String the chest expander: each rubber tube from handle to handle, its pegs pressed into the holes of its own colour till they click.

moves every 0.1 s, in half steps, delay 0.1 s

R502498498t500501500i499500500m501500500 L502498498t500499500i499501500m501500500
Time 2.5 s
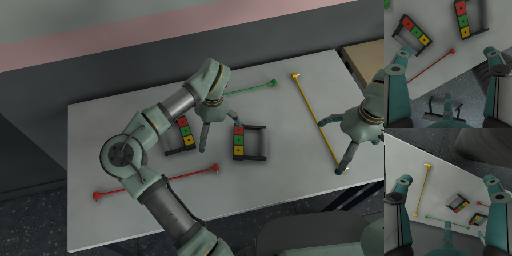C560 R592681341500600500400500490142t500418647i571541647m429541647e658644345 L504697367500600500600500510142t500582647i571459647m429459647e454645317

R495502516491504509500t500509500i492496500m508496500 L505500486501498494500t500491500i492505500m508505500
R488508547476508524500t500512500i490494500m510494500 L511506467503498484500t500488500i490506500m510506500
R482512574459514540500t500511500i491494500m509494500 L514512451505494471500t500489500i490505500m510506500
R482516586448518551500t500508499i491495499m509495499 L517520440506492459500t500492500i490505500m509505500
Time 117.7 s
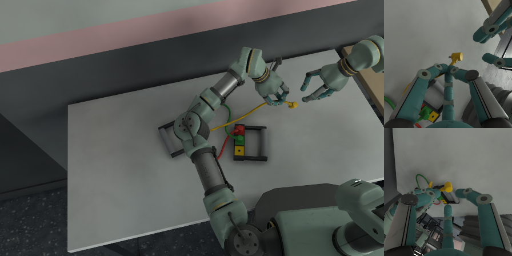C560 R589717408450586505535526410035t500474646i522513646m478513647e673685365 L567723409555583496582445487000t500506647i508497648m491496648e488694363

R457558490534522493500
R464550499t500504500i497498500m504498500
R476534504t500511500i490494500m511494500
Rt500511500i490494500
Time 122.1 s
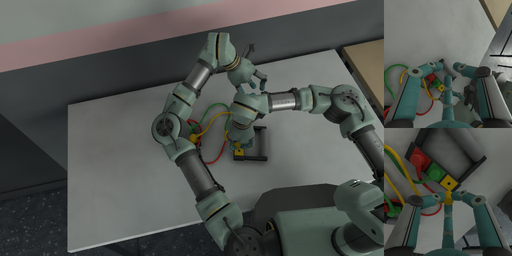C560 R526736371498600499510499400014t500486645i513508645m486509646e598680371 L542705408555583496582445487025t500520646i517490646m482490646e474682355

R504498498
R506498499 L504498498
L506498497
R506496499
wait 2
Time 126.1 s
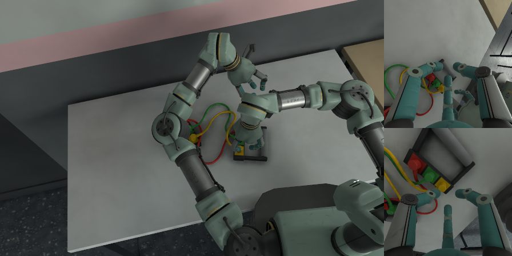C560 R532730368498600500511500401034t500474647i522513646m478512647e604675372 L542705408555583496582445487025t500520646i517490646m482490646e474682355

R547422444
R535448459
hold
R509488487
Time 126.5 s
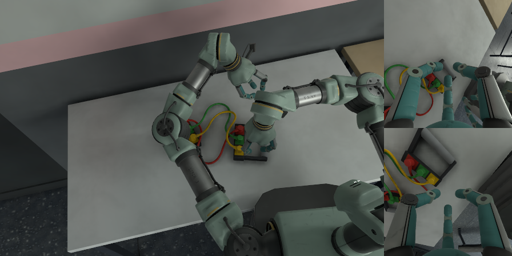C560 R539717360498600500511501401034t500474647i522513646m478512647e609667372 L543705408555583496582445487025t500520646i517490646m482490646e474682355

hold
hold
hold
hold
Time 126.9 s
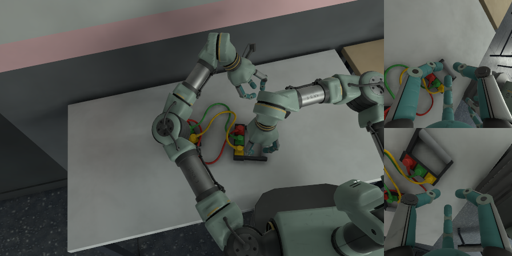C560 R540716358498600500511500401034t500474647i522513646m478512647e609666372 L542705408555583496582445487025t500520646i517490646m482490646e474682355

hold
hold
hold
hold
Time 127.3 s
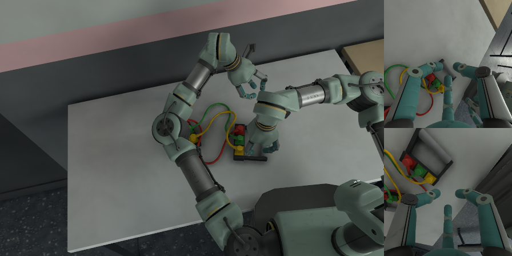C560 R540716358498600500511500401034t500474647i522513646m478512647e609666372 L543705408555583496582445487025t500520646i517490646m482490646e474682355

hold
hold
hold
hold
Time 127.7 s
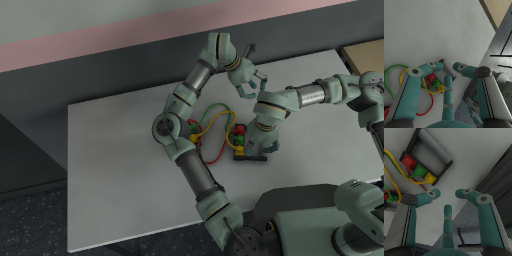C560 R540716358498600500511500401034t500474647i522513646m478512647e609666372 L542705408555583496582445487025t500520646i517490646m482490646e474682355

done
